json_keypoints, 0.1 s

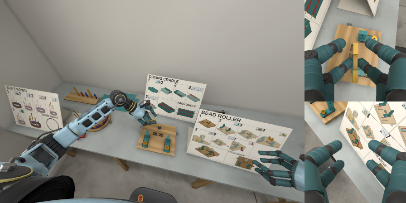R 331 -373 261, 47 57 -67, 77 -64 -1, 38, tips 18 -27 131, 19 27 131, -19 27 131, -19 -27 131. L 456 87 224, 12 -66 -74, -98 -18 0, 28, tips 19 22 131, 19 -22 131, -19 -9 132, -19 10 132. Base. Camera 130 16 732, 66 14 -74, 21 -98 0
{"right": {"points": [274.2, -441.2, 341.2, 308.4, -354.1, 260.7, 353.2, -391.5, 260.4], "thumb": [18.4, -27.2, 130.7], "index": [18.6, 27.4, 130.7], "middle": [-18.6, 26.9, 131.1], "ring": [-18.6, -26.8, 130.9]}, "left": {"points": [442.4, 165.7, 313.1, 432.8, 82.5, 223.9, 480.2, 91.0, 223.8], "thumb": [18.7, 22.2, 131.0], "index": [18.6, -22.1, 131.1], "middle": [-18.6, -9.3, 131.6], "ring": [-18.6, 9.9, 131.6]}, "base": [0.0, 0.0, 0.000]}

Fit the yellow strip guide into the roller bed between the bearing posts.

{"right": {"points": [274.0, -441.8, 340.9, 308.3, -354.5, 260.6, 353.0, -391.9, 260.3], "thumb": [18.6, -27.7, 130.7], "index": [18.6, 27.2, 130.7], "middle": [-18.6, 26.5, 131.0], "ring": [-18.6, -26.5, 130.7]}, "left": {"points": [468.1, 128.1, 336.1, 446.7, 47.5, 246.5, 495.0, 48.8, 246.7], "thumb": [18.7, 21.9, 131.4], "index": [18.6, -22.3, 131.2], "middle": [-18.6, 3.3, 126.0], "ring": [-18.6, -2.2, 126.2]}, "base": [-0.1, 0.0, 0.000]}
